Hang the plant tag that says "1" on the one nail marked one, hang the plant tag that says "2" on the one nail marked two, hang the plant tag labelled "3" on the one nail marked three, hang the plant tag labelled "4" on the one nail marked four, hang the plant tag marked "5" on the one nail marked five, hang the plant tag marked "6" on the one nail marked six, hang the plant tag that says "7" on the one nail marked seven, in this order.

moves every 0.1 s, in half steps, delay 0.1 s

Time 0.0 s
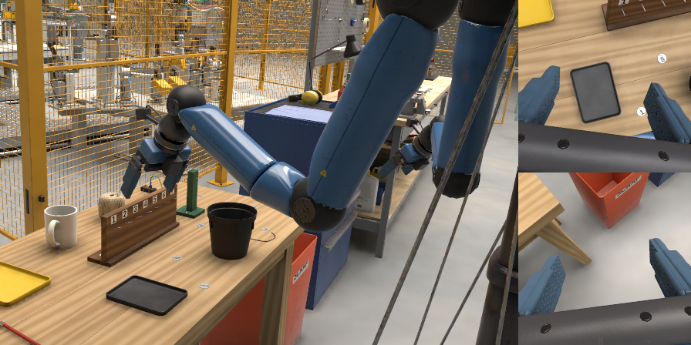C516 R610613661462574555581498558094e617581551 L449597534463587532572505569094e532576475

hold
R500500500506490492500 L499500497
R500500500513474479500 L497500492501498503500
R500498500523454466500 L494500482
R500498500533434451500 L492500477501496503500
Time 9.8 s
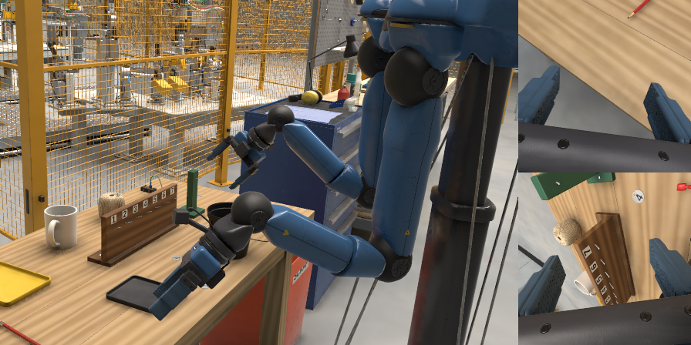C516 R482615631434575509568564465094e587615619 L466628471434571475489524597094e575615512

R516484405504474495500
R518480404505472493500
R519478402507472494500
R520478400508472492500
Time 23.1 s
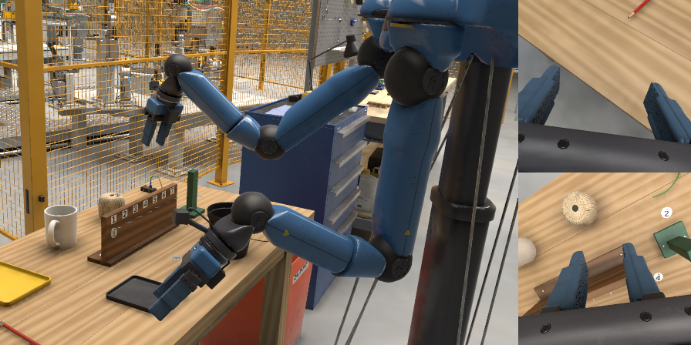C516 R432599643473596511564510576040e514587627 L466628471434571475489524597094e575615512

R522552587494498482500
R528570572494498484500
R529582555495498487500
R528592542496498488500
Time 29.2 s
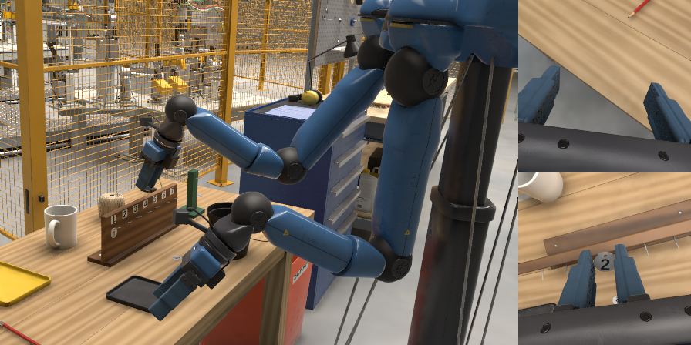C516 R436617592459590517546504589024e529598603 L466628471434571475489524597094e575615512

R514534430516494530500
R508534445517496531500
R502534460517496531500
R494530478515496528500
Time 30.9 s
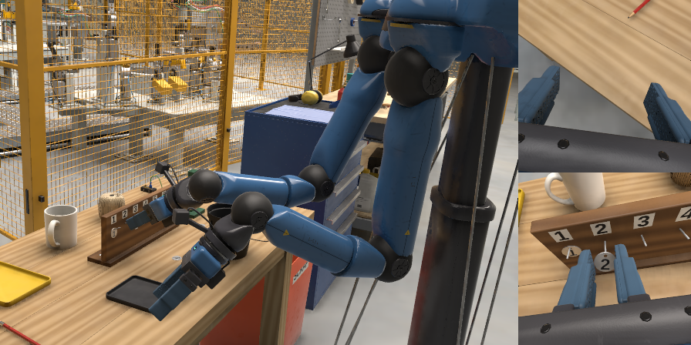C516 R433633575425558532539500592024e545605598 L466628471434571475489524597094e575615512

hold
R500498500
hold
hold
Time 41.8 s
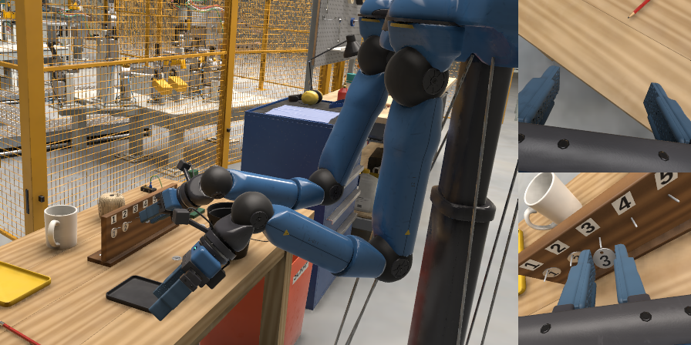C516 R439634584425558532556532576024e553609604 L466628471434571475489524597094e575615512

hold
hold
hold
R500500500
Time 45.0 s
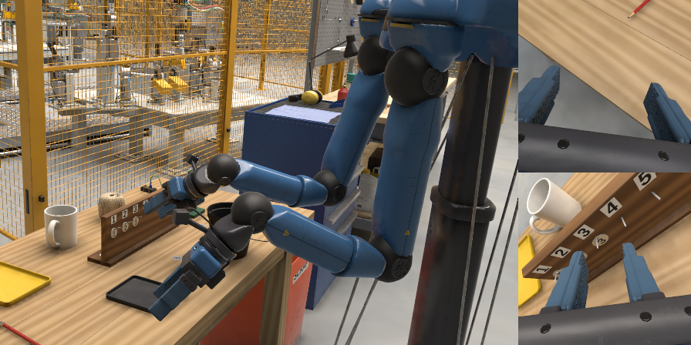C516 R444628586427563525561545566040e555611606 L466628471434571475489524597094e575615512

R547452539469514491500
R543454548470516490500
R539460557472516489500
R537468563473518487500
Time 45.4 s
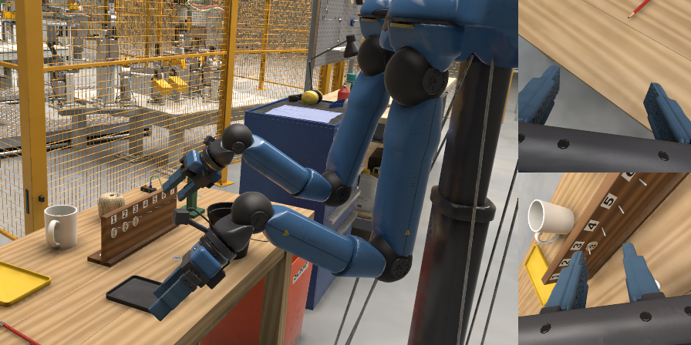C516 R454617594433572517570554547040e559612610 L466628471434571475489524597094e575615512

R533480566474518485500
R530490569476520484500
R527500570479520483500
R525510569480520481500
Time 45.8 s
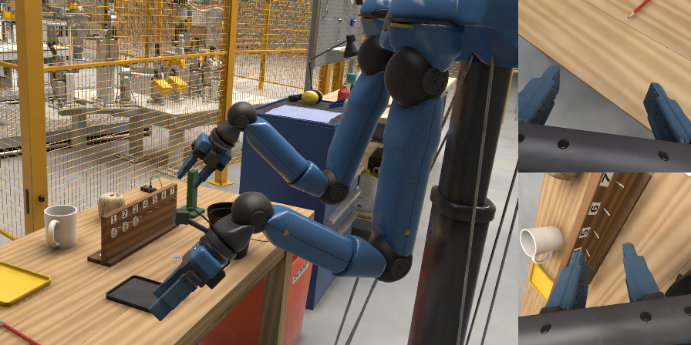C516 R462614609444582511581552526040e558612615 L466628471434571475489524597094e575615512

R523524566481520477500
R520534562483520478500
R517544557486520477500
R515554554487520475500
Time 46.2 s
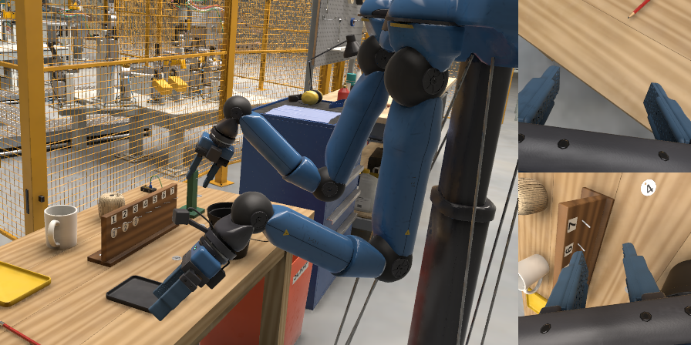C516 R466620623459591506591540506040e556612619 L466628471434571475489524597094e575615512

R511562546488522476500
R509568541489522474500
R510574534491520475500
R506578526493520475500
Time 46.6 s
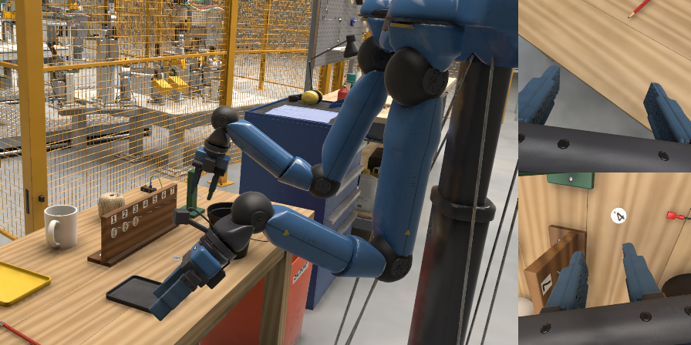C516 R469634633479598502597521488040e553611622 L466628471434571475489524597094e575615512

R504574517495518476500
R502564510496514479500
R502548505498510484500
R501532503500508489500
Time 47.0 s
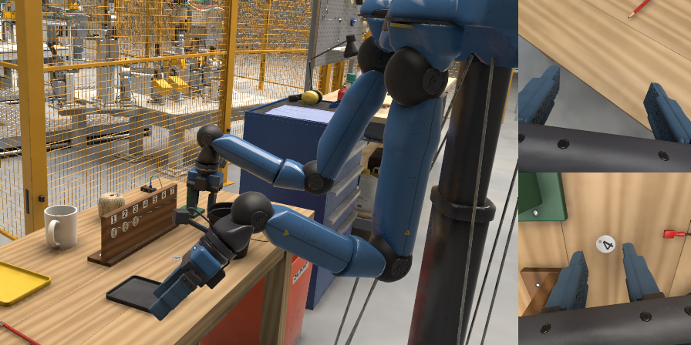C516 R470650637496600500597503475040e549610624 L466628471434571475489524597094e575615512

R502516501
R500504500
R500500500500500500500
hold
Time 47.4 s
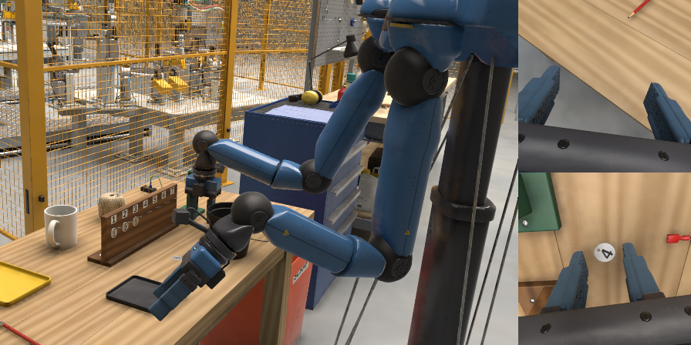C516 R470653637500600500596500473040e548609624 L466628471434571475489524597094e575615512

R500500500500500500496
R500508500500502500500
R500516500500504500496
R501516498500502500496
R501512498500500500496
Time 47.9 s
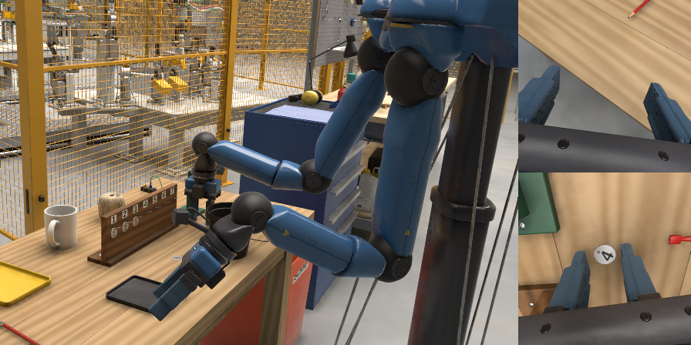C516 R470655637500600500596500471036e548609624 L466628471434571475489524597094e575615512

R500508500500500500496
R500506500500500500496
R500502500500500500496
R500502500500500500496
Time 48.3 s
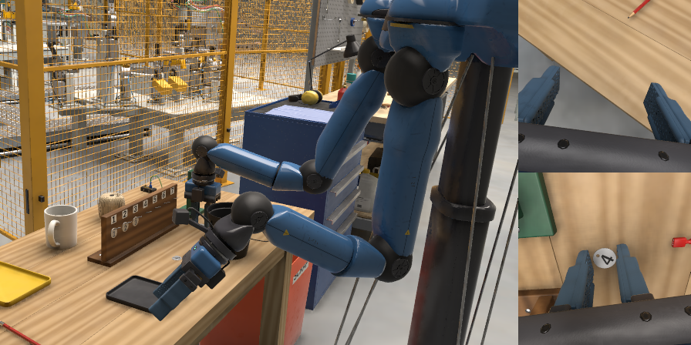C516 R470657637500600500596500471028e548609624 L466628471434571475489524597094e575615512

R500502500500500500496
R500502500500500500496
hold
R500502500500500500496
R500502500500500500505
hold
R500502500502498501500
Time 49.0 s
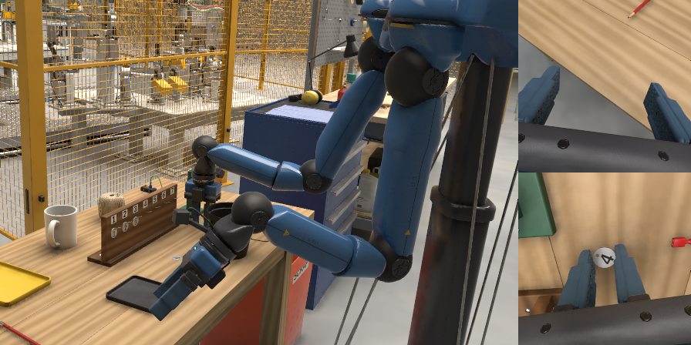C516 R470657637500600500596500471024e548609624 L466628471434571475489524597094e575615512

R500492500502494505500
R499482497504488510500
R499464491507484514500
R499450482509478515500
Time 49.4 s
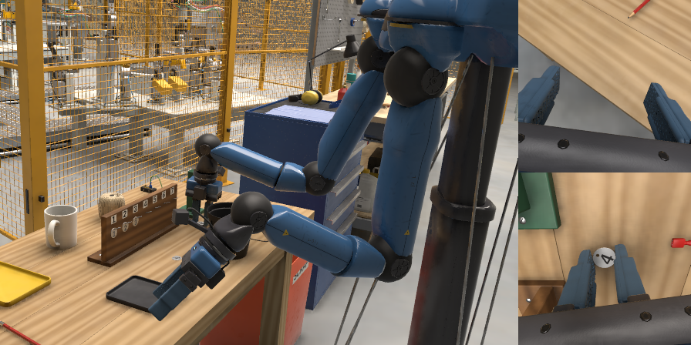C516 R469654636495600502597506478024e550610624 L466628471434571475489524597094e575615512

R499440471510476517500
R496434464512474518500
R494432456513474516500
R492434451513474516500
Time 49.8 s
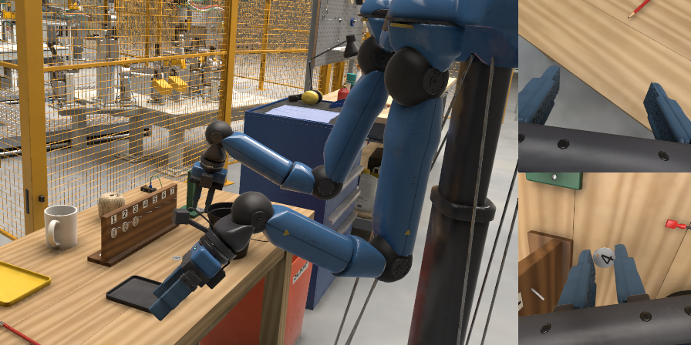C516 R469640629480598508598520497024e555611621 L466628471434571475489524597094e575615512

R489438448515476517500
R489442443516476518500
R486450440517476516500
R483458441517476516500
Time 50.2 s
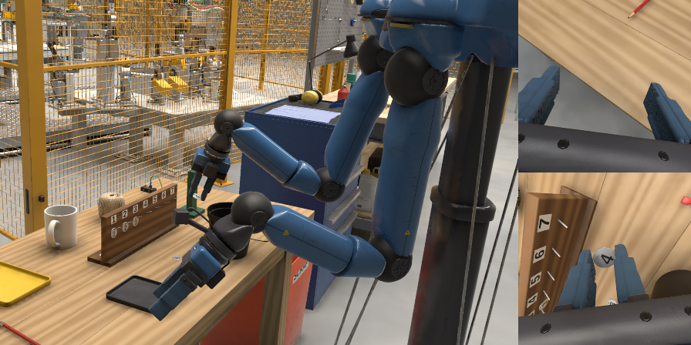C516 R467627617466593515593531519024e556612617 L466628471434571475489524597094e575615512

R481466442519476517500
R481476442520476515500
R477488445520476515500
R473496450522478516500
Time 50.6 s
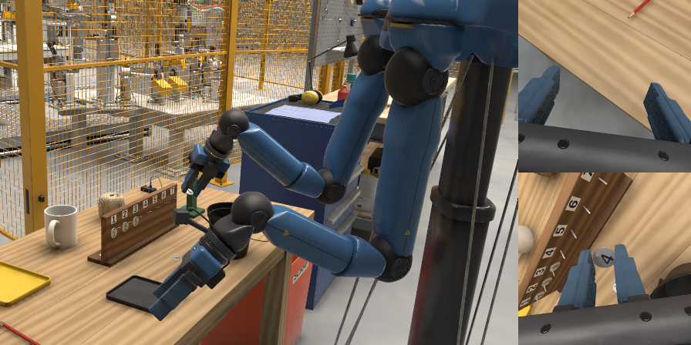C516 R462620604452585521584537540024e556612613 L466628471434571475489524597094e575615512

R470506457522480516500
R468516463522478514500
R466524473522480514500
R465530481524482514500
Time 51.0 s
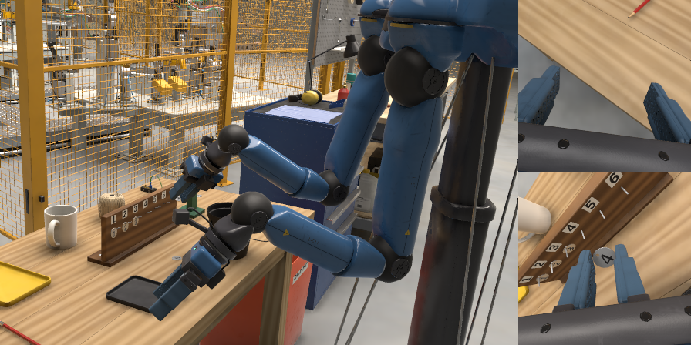C516 R455623595440575526571537560024e557612610 L466628471434571475489524597094e575615512

R465532490523482512500
R468530500520484510500
R474524504514490508500
R482518506511494505500
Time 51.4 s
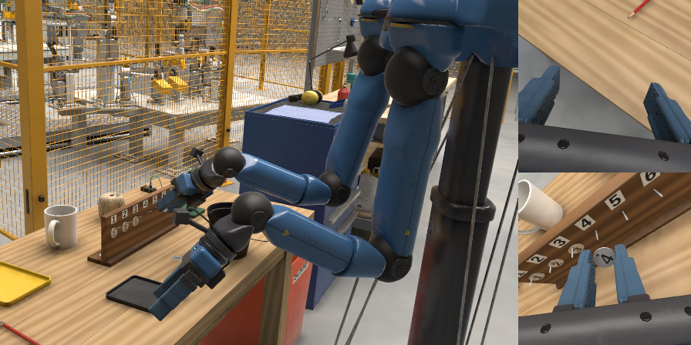C516 R448629593430565529560531573024e559612609 L466628471434571475489524597094e575615512

R491510505506496502500
hold
hold
hold
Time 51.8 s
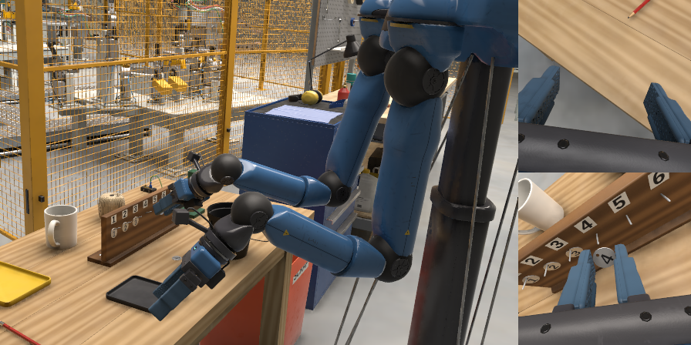C516 R446631594428563530558530576024e559612609 L466628471434571475489524597094e575615512

R489508506
R480516511
R483514510
R487506505
R495502502
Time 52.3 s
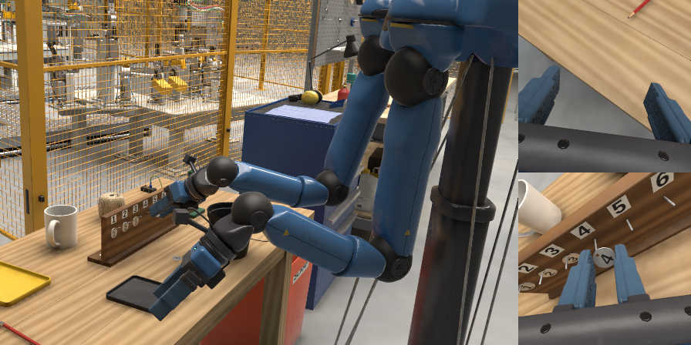C516 R443634596429563530558530576024e557612609 L466628471434571475489524597094e575615512

R500500500
hold
hold
R495502502
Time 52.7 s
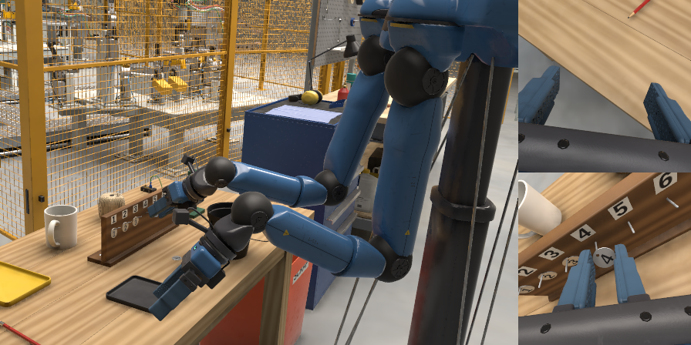C516 R442634596429563530558530576024e557611609 L466628471434571475489524597094e575615512

R492504503
R492504503
R492502503
R494502504
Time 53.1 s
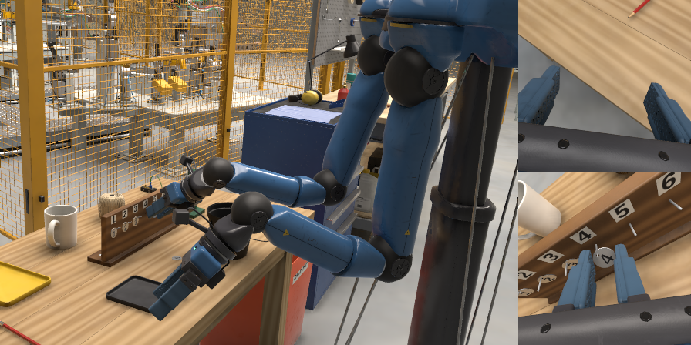C516 R441635597429563530558530576024e556611609 L466628471434571475489524597094e575615512

R497502503
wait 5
R501500498
hold
hold
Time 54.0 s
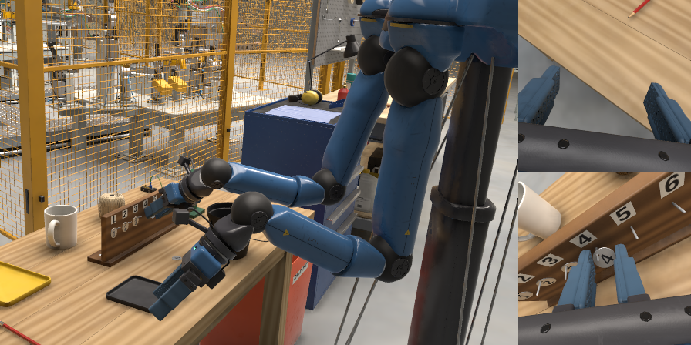C516 R440635597429563530558530576024e555611609 L466628471434571475489524597094e575615512

hold
R500498500500500500515
R500498500500500500507
hold
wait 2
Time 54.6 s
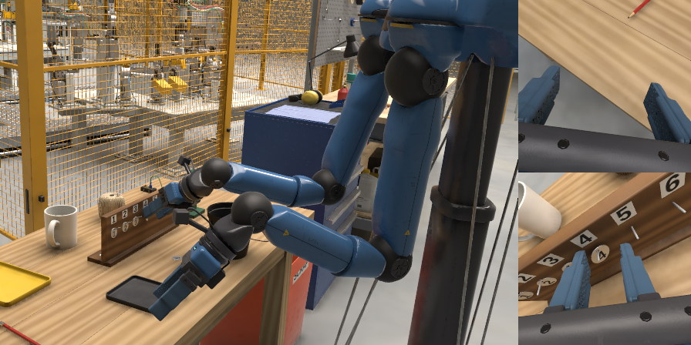C516 R440635597429563530558530576031e555611609 L466628471434571475489524597094e575615512

hold
hold
hold
R519488497496500498509
R538474498494500498500
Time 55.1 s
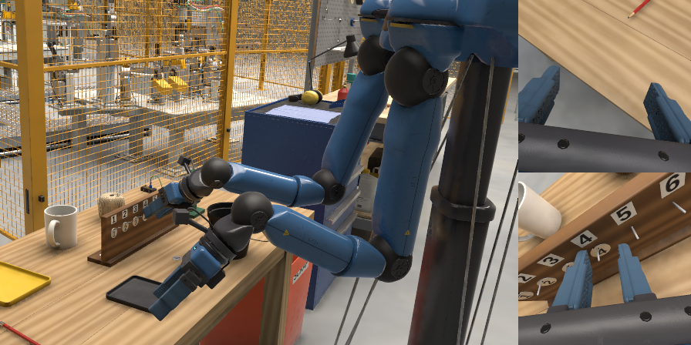C516 R440635597429563530558530576031e555611609 L466628471434571475489524597094e575615512

R551460513491502496500
R556450532490502494500
R557448552489502491500
R553450565489502491500
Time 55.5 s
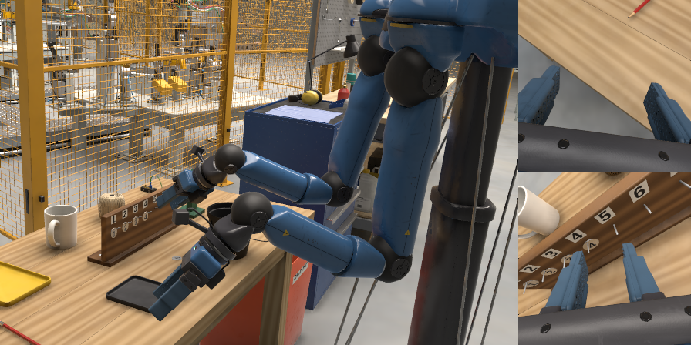C516 R450627600431567526560533573040e561613612 L466628471434571475489524597094e575615512

R547456576491502490500
R544462583492502488500
R541470589490502487500
R538476591491502485500
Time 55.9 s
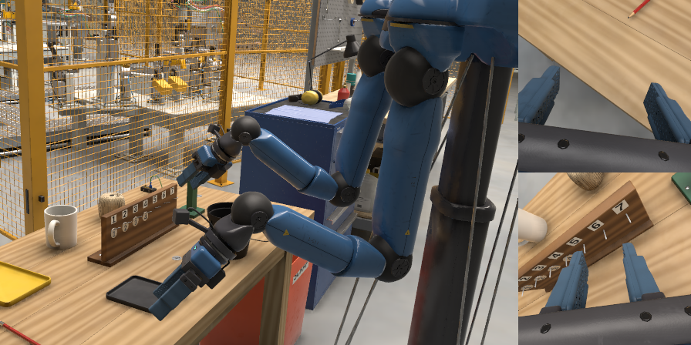C516 R461617615436574521563534570040e566614617 L466628471434571475489524597094e575615512

R534484594491504485500
R531490597493504486500
R531500597492504484500
R529508597492504482500
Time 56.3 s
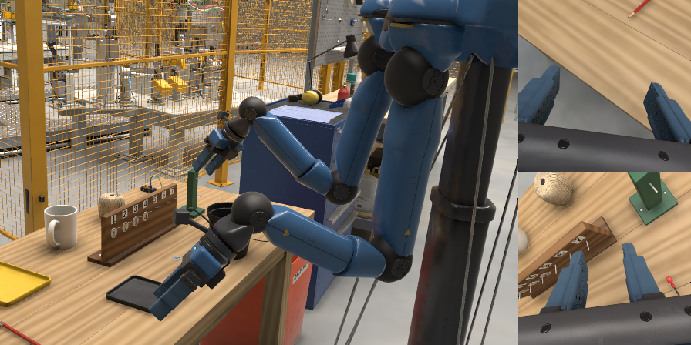C516 R469613636445582517567532567040e565614621 L466628471434571475489524597094e575615512

R527518596493502480500
R526528593491502479500
R523538590491504479500
R522548587492504477500
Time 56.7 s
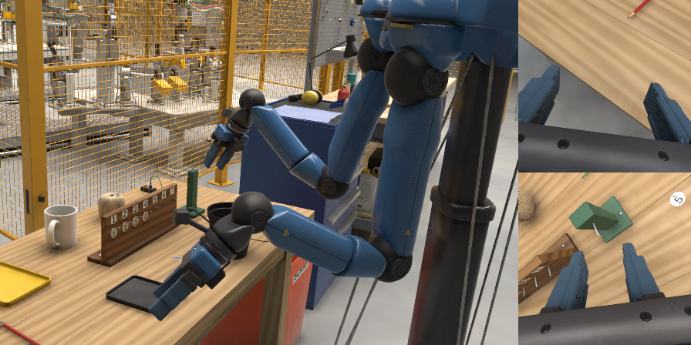C516 R475617657458590511573526564040e560612627 L466628471434571475489524597094e575615512

R519558579493504475500
R516566572493504475500
R513576562494504474500
R512582550492504473500
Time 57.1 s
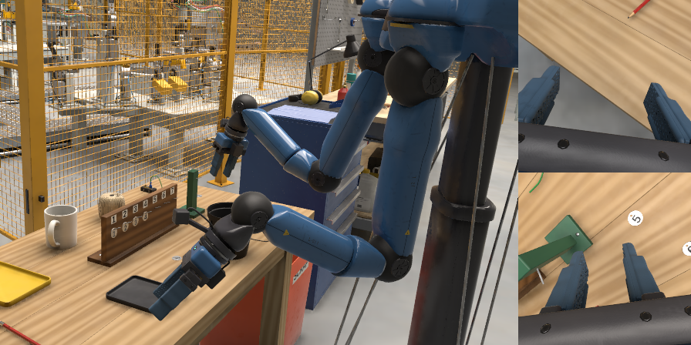C516 R479630675475597506578517560040e555610634 L466628471434571475489524597094e575615512

R507580535494504474500
R504572521497504477500
R502556510498502484500
R501538503498502488500
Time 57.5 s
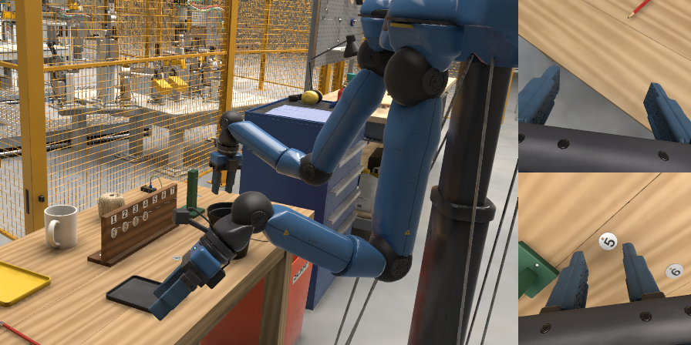C516 R481648683495600501582504557040e549607640 L466628471434571475489524597094e575615512

R500518500
hold
R503500499500500500500
hold
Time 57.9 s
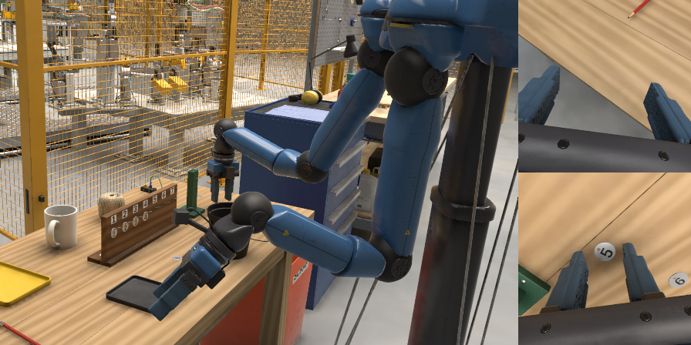C516 R481653684500600500582500557040e547606640 L466628471434571475489524597094e575615512

R500500500500500500496
R499508502
R499516502500500500496
R500516500
